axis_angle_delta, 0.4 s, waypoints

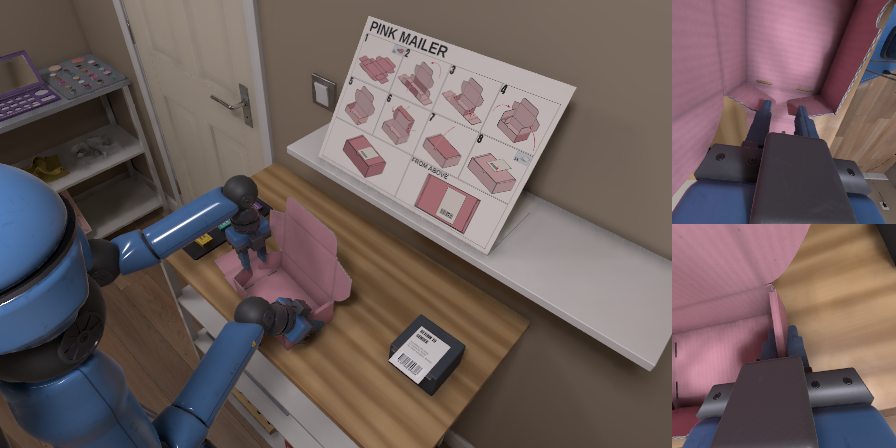R 503 -114 878, 65 -4 -76, -12 -99 -5, 14. L 509 109 919, 0 0 -100, -99 11 0, 35. Base. Camera 86 -591 1808, 52 50 -70, 69 -72 0

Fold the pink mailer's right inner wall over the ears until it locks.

right position: 0.2 -0.2 -0.8; rotation: 0.51 -0.79 0.34 1.3; gripper: 0.8
left position: -0.1 -0.1 -1.0; rotation: -0.42 0.83 -0.36 0.4; gripper: 3.8
base: 0.0 0.0 0.0
